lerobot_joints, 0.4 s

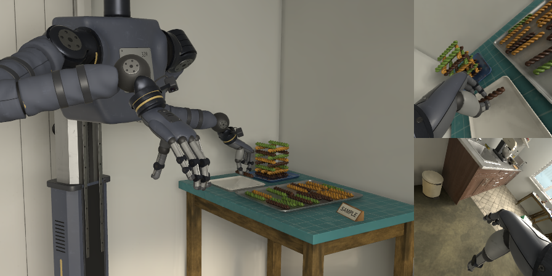R joints 37 69 -36 125 -129 76 -133, 490 -307 283, 0 0 -100, 100 0 0, 96, tips 15 -12 123, 21 106 124, 4 106 125, -13 107 122, -28 104 102. L joints -51 18 63 90 46 -43 12, 30 705 51, 1 0 -100, -38 -92 0, 2, tips 15 -35 124, 16 -60 125, 7 -44 64, -10 -40 57, -22 -40 52. Torso joints 790. Base. Camera 1151 -1181 541, -56 81 -16, 82 57 0
{"right_j1.pos": 37.3, "right_j2.pos": 68.9, "right_j3.pos": -35.8, "right_j4.pos": 125.0, "right_j5.pos": -128.6, "right_j6.pos": 76.3, "right_j7.pos": -133.3, "right_grip.pos": 100, "right_thumb_x.pos": 14.9, "right_thumb_y.pos": -12.0, "right_thumb_z.pos": 123.1, "right_index_x.pos": 21.1, "right_index_y.pos": 105.6, "right_index_z.pos": 124.2, "right_middle_x.pos": 3.9, "right_middle_y.pos": 106.3, "right_middle_z.pos": 125.3, "right_ring_x.pos": -12.6, "right_ring_y.pos": 106.7, "right_ring_z.pos": 121.6, "right_little_x.pos": -28.2, "right_little_y.pos": 104.4, "right_little_z.pos": 102.2, "left_j1.pos": -51.3, "left_j2.pos": 18.1, "left_j3.pos": 63.4, "left_j4.pos": 90.4, "left_j5.pos": 46.0, "left_j6.pos": -43.5, "left_j7.pos": 11.7, "left_grip.pos": 2, "left_thumb_x.pos": 15.0, "left_thumb_y.pos": -34.6, "left_thumb_z.pos": 124.3, "left_index_x.pos": 16.1, "left_index_y.pos": -59.6, "left_index_z.pos": 125.5, "left_middle_x.pos": 6.5, "left_middle_y.pos": -44.0, "left_middle_z.pos": 64.5, "left_ring_x.pos": -10.1, "left_ring_y.pos": -40.5, "left_ring_z.pos": 57.0, "left_little_x.pos": -21.5, "left_little_y.pos": -40.5, "left_little_z.pos": 51.6, "t1.pos": 790.3, "forward.pos": 0.0, "left.pos": 0.0, "turn_left.pos": 0.0}

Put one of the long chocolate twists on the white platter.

{"right_j1.pos": 37.3, "right_j2.pos": 68.8, "right_j3.pos": -35.8, "right_j4.pos": 125.0, "right_j5.pos": -128.6, "right_j6.pos": 76.4, "right_j7.pos": -133.2, "right_grip.pos": 100, "right_thumb_x.pos": 14.9, "right_thumb_y.pos": -12.0, "right_thumb_z.pos": 123.1, "right_index_x.pos": 21.1, "right_index_y.pos": 105.6, "right_index_z.pos": 124.3, "right_middle_x.pos": 3.9, "right_middle_y.pos": 106.3, "right_middle_z.pos": 125.3, "right_ring_x.pos": -12.6, "right_ring_y.pos": 106.7, "right_ring_z.pos": 121.6, "right_little_x.pos": -28.2, "right_little_y.pos": 104.3, "right_little_z.pos": 102.2, "left_j1.pos": -51.3, "left_j2.pos": 18.2, "left_j3.pos": 63.5, "left_j4.pos": 89.5, "left_j5.pos": 46.4, "left_j6.pos": -42.9, "left_j7.pos": 11.0, "left_grip.pos": 0, "left_thumb_x.pos": 15.8, "left_thumb_y.pos": -44.6, "left_thumb_z.pos": 120.9, "left_index_x.pos": 17.6, "left_index_y.pos": -49.0, "left_index_z.pos": 122.2, "left_middle_x.pos": 6.5, "left_middle_y.pos": -45.0, "left_middle_z.pos": 62.8, "left_ring_x.pos": -10.0, "left_ring_y.pos": -42.4, "left_ring_z.pos": 56.1, "left_little_x.pos": -21.5, "left_little_y.pos": -41.4, "left_little_z.pos": 50.8, "t1.pos": 790.1, "forward.pos": 0.0, "left.pos": 0.0, "turn_left.pos": 0.0}
